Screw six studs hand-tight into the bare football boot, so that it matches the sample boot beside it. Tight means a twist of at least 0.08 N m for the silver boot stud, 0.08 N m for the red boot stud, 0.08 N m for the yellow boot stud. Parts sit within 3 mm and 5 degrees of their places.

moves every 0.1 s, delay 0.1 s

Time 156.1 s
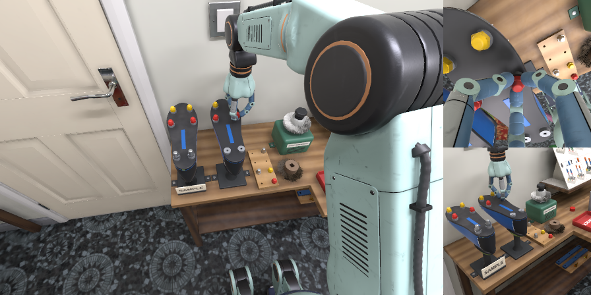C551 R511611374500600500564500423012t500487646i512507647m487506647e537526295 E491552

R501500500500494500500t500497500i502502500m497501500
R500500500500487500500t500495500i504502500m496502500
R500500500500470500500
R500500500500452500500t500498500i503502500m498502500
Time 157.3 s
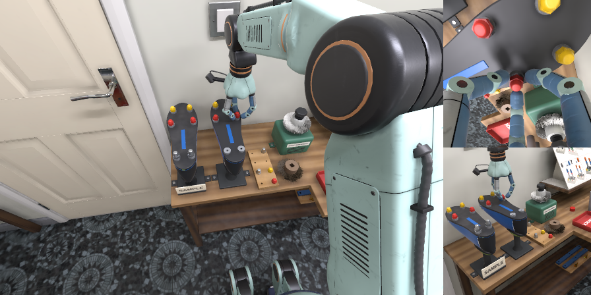C551 R511611374500600500566500575024t500480646i517510647m483510647e537525294 E491552

R500500500499443500500
R500500500500443500500
R500500500500444500500
R500500500499444500500
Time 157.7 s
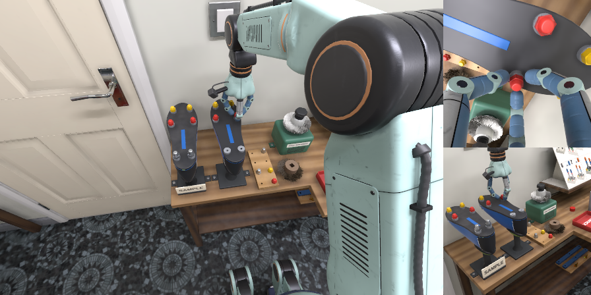C551 R511611374500600500486500599024t500480646i517510647m483510647e537525294 E491552

R500500501499443500500
R500500500500442500500
R500500500500443500500
R500500500500443500500
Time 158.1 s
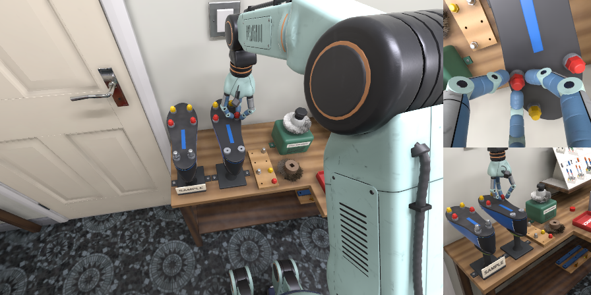C551 R511611374500600500416500555024t500480646i517510647m483510647e537526294 E491552

R500500500500443500500
R500500500500443499500
R500500500500443499500
R500500500500443500500
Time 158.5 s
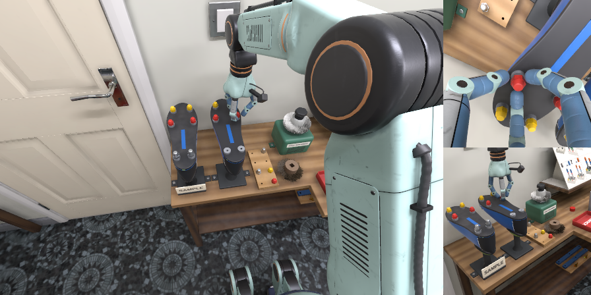C551 R511611375500600500404500473024t500480646i517510647m483510647e537526294 E491552

R500500500499443500500
R500500500499446500500
R500500500500466500500
R500500500
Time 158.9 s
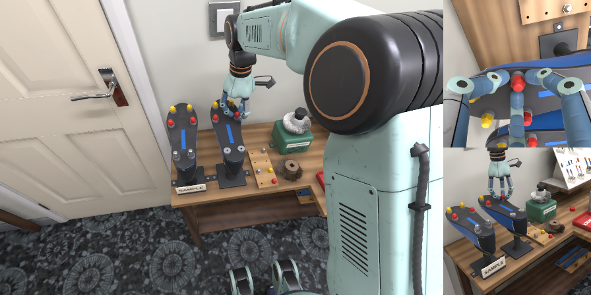C551 R511611375500600500456500410024t500480646i517510647m483510647e537526295 E491552

R500500500500498500500
hold
hold
R500500500500501500500t500505500i495497499m505497499
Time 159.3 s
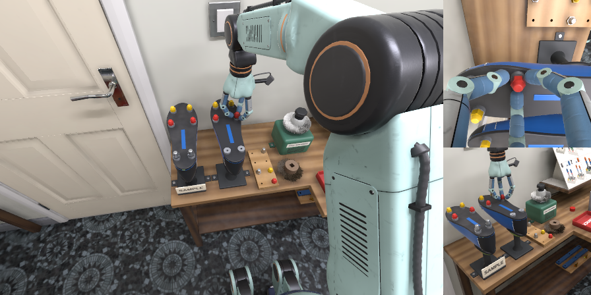C551 R511611375500600500466500406024t500480646i517510647m483510647e537526295 E491552

hold
Ri495497500m505497500
R500500500500501500500t500505500i499499500m502499500
R500500500500503500500t500505500i501500500m500501500
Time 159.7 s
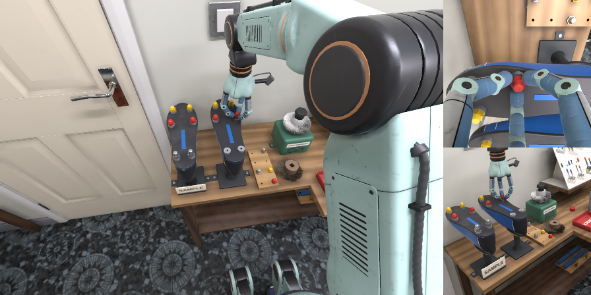C551 R511611375500600500465500406016t500485646i514508647m486508647e537526295 E491552

R500500500500508500500t500501500i498499499m502499499
R500501500500526500500t500503498i492496497m508496497
R500501499501546500500t500507496i487493494m513492494
R500500500501556500500t500510494i484492491m515490491
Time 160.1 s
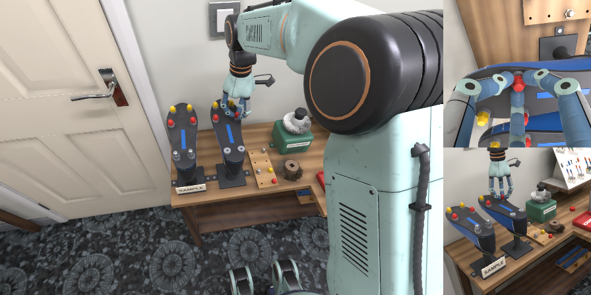C551 R511611375500600500448500415014t500486647i514508647m487508647e537526295 E491552

R500500500500557500500i485493492m514491492
R500500500500558500500
R500500500500557500500
R500500501501558500500
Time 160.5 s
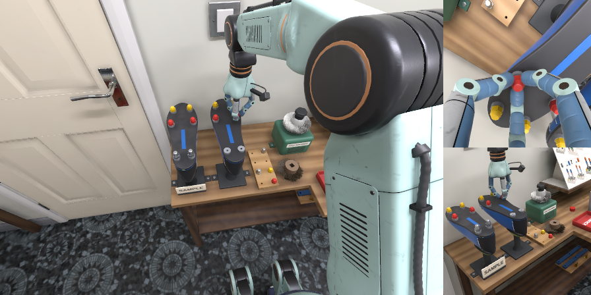C551 R511611374500600500402500483012t500487646i513507646m488507647e537526294 E491552

R500500501501558500500
R500500501500557500500
R500500501500557500500
R500500501501558500500
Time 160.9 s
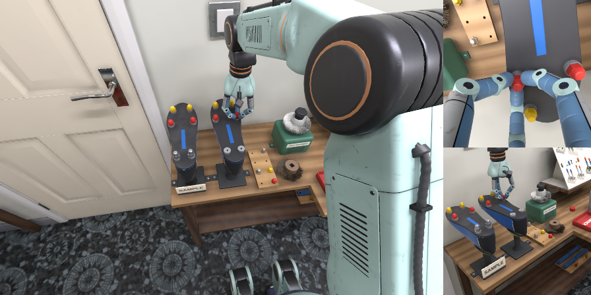C551 R511611374500600500423500564012t500486646i513506646m488507646e537526295 E491552

R500500501501559500500
R500500501501558500500
R500500501501558500500
R500500501501558500500i485496493m512493493
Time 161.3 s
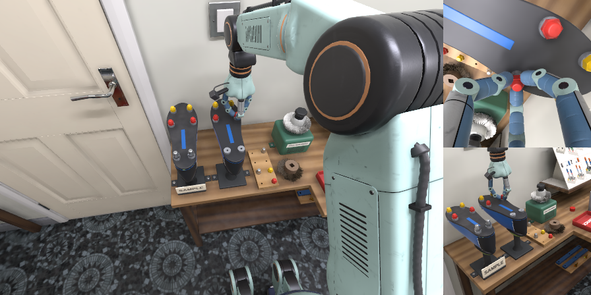C551 R511611374500600500498500600012t500486646i513506646m488506646e537526295 E491552

R500500501500558501500
R500500501500558501500
R501500501501558500500
R501500501501558499500
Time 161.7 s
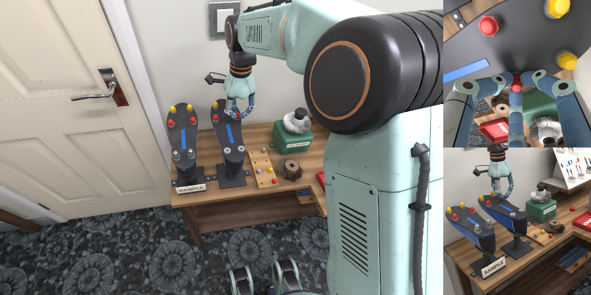C551 R511611374500600499575501566012t500486646i512507646m487505647e537526295 E491552

R500500501501558500500i487494493m514494492
R501500501500558500500
R501500500500558500500
R500500500501558500500
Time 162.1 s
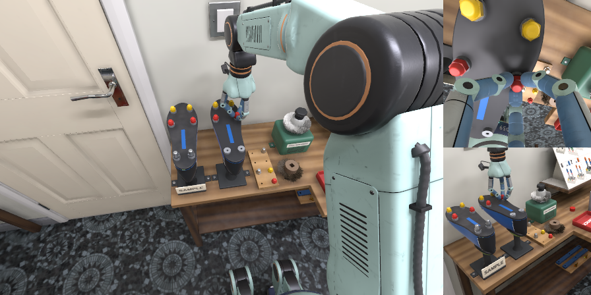C551 R511611375500600500599500486012t500486646i511507646m487505647e537526295 E491552

R500500500501555500500
R500500500500534500500
R500500501500512500500
hold
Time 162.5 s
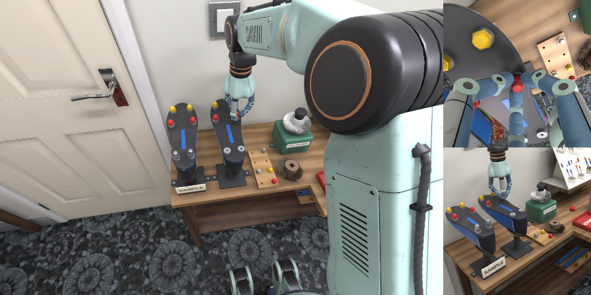C551 R511611374500600500565500424012t500486646i512507646m487506646e537526295 E491552

hold
R501500500500499500500t500508496i491494495m512495494
R501499500500497500500t500503499i497498499m504498499
R500500500500493500500t500499500i501501500m499501500
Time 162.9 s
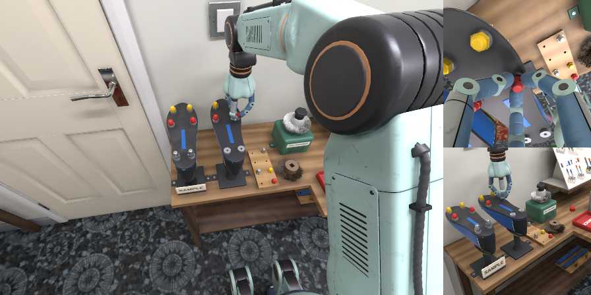C551 R511611374500600500564500423012t500487646i511507646m487506647e537526295 E491552

R500500500500487500500t500497500i503502500m497502500
R500500500500470500500t500496500i503502500m497502500
R500500500500453500500m498502500
R500500500500445500500t500499500i502501500
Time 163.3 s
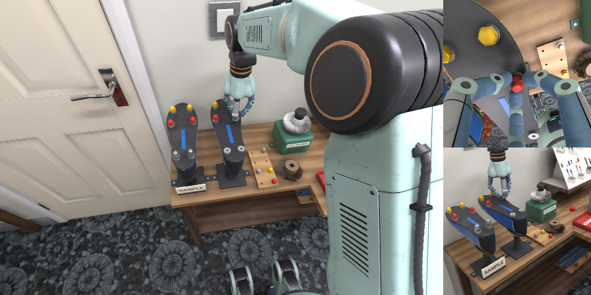C551 R511611374500600500581500441018t500484646i514509647m484507647e537526294 E491552

R500500500499443500500t500499500i502501500
R500500500499443500500t500499500i502500500m500501500
R500500500500443500500
R500500500500443500500
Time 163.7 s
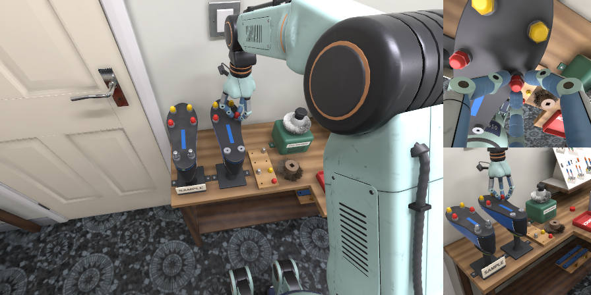C551 R511611374500600500598500520022t500482646i516510647m483509647e537526295 E491552

R500500500500443500500t500499501m500501500
R500500500500443500500
R500500500499442500500t500499500
R500500500499442500500
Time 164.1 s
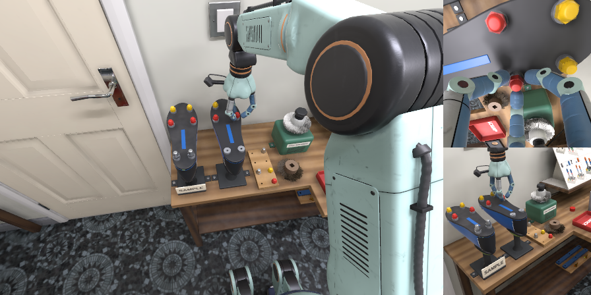C551 R511611374500600500549500587023t500481647i517510647m483510647e537525294 E491552

R500500500500443500500
R500500500500443500500
R500500500500444500500
R500500500499443500500
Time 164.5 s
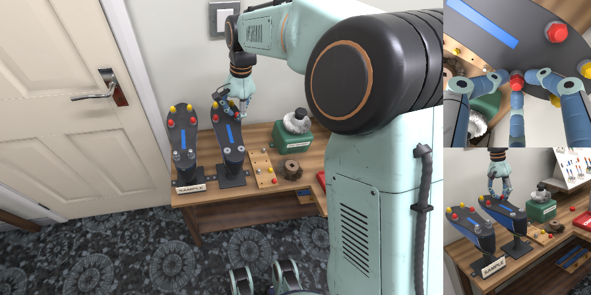C551 R511611374500600500466500594024t500480646i517510647m483510647e537525294 E491552

R500500500499443499500
R500500500500443500500
R500500500500444500500
R500500500500443500500
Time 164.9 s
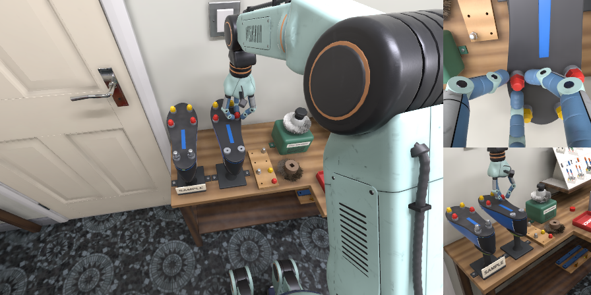C551 R511611374500600500407500536024t500480646i517510647m483510647e537526294 E491552

R500500500500443500500
R500500500500444500500
R500500500500443500500
R500500500500443499500
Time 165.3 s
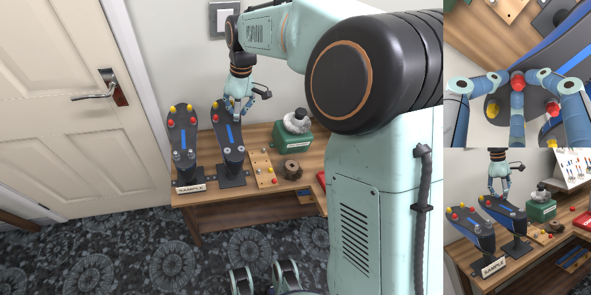C551 R511611374500600500412500453024t500480646i517510647m483510647e537525294 E491552

R500500500500446499500
R500500500499466500500
R500500500500489500500
R500500500500498500500
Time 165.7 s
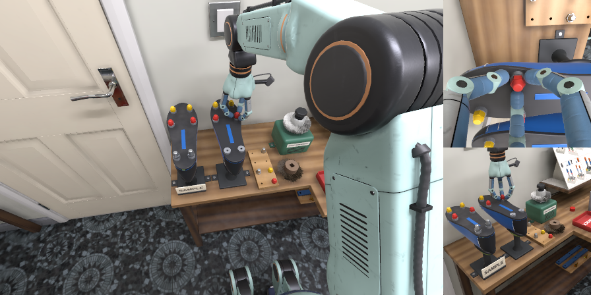C551 R511611375500600500464500407024t500480646i517510647m483510647e537526295 E491552

R500500500
hold
Rt500505500i495497500m505497500
hold
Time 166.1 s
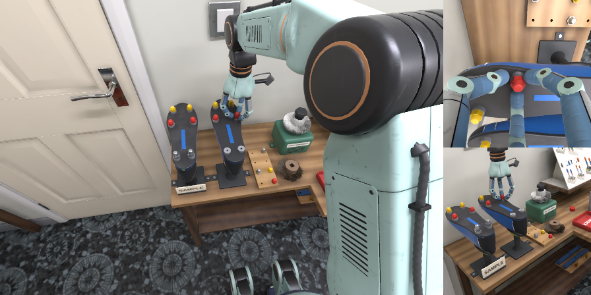C551 R511611375500600500465500406024t500480646i517510647m483510647e537526295 E491552

R500500500500501500500m505497499
Rt500505500
R500500500500501500500t500505500i499500499m501499499
R500500500500502500500t500502500
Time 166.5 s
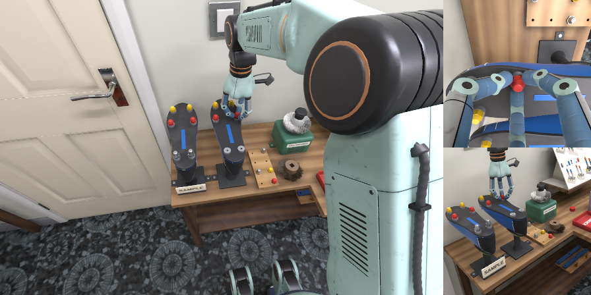C551 R511611375500600500465500406015t500485647i514508647m486508647e537526295 E491552

R500500500500508500500t500503498i493496497m507496497
R500500500500527500500t500506496i487493494m513493494
R500500500501547500500t500510494i484491491m516491491
R500500500501556500500
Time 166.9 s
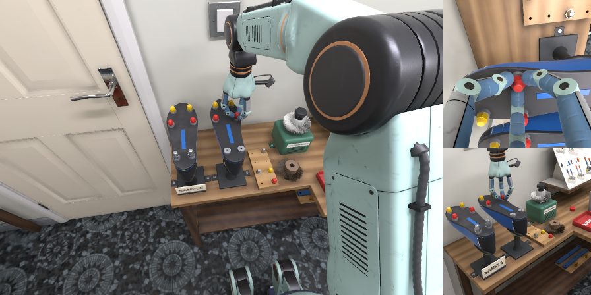C551 R511611375500600500448500415013t500487646i513507647m487508647e537526295 E491552

R500500500500557500500
R500500500500557500500i484493492
R500500500501558500500
R500499500501559500500m513491492
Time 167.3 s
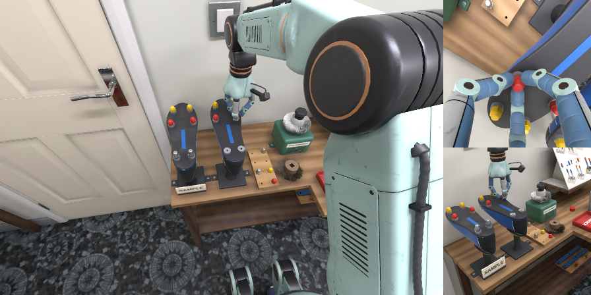C551 R511611374500600500402500482012t500487646i513506647m488507647e537526295 E491552

R500499501500558500500
R500500501500558500500
R500500501501557500500
R500499501501558500500
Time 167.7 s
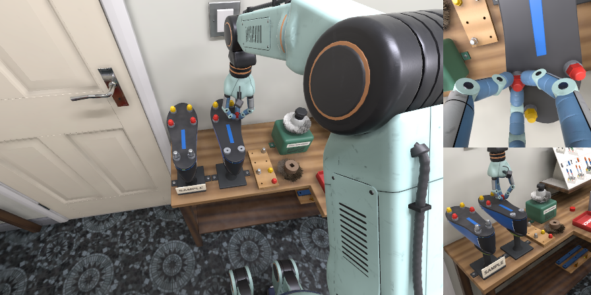C551 R511611374500600500423500564012t500486646i513506647m488507646e537526295 E491552

R500499501501557500500
R500500501501559500500
R501500501501559501500i485495492
R501500501500558501500
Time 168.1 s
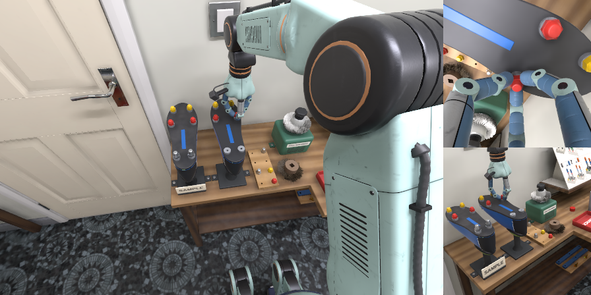C551 R511611374500600500498500600012t500486646i512506647m488506647e537526294 E491552

R501499501500558500500
R500499501500557500500
R500500501501558500500
R501500501501559500500
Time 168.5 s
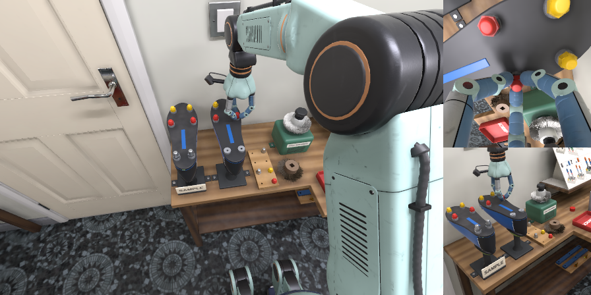C551 R511611374500600500575501566012t500486646i512506646m487506647e537526295 E491552

R501499500501559500500
R501499501500558500500
R500500501500558500500
R500500500500558500500
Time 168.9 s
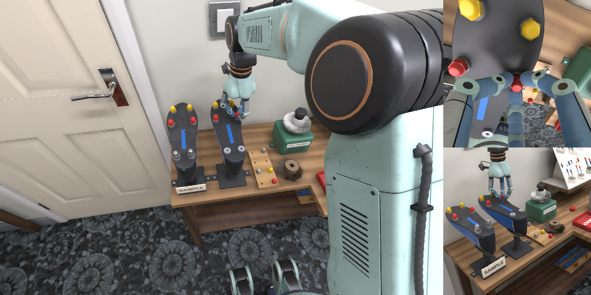C551 R511611374500600500599500485012t500486646i512506646m487506647e537526295 E491552

R500499500500553500500
R500499500500533500500i487493493m515493492
R500499500500512499500
hold
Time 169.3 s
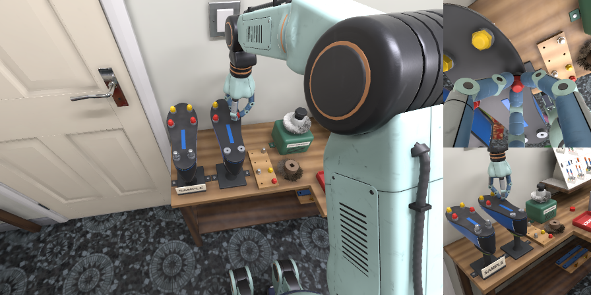C551 R511611374499600500565500424012t500486646i512507646m487506647e537526295 E491552

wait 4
R501499501
hold
hold
R501499500501499500500t500505498i493496497m508497497
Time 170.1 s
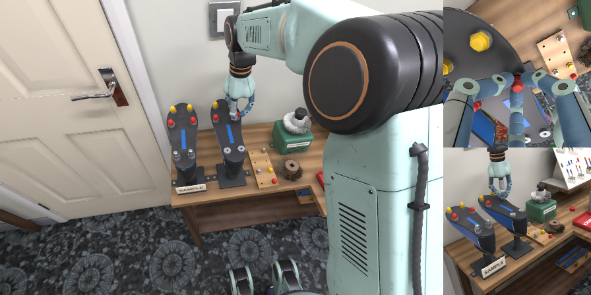C551 R511611375500600499564499423012t500487646i512507647m487506647e537526295 E491552

R501499500501498500500t500499500i500499500m501500500
R501499500500494500500t500498500i502501500m498501500
R500499500500487500500t500496500i504502500m497502500
R500500500500470500500m497502499
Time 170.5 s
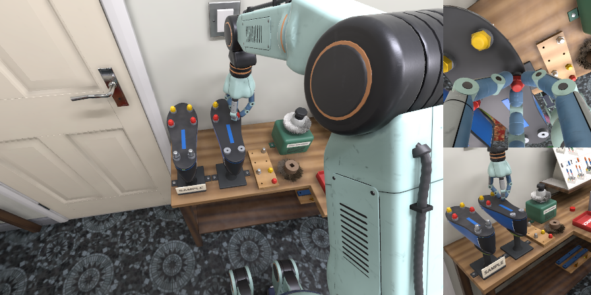C551 R511611374500600500567500426015t500485646i513507647m485507648e537526294 E491552

R500500500499453500500i503502500
R500500500499445500500t500499500i502502500m498501500
R500500500500443500500t500499500m499501500
R500500500500443500500t500499500m500501500
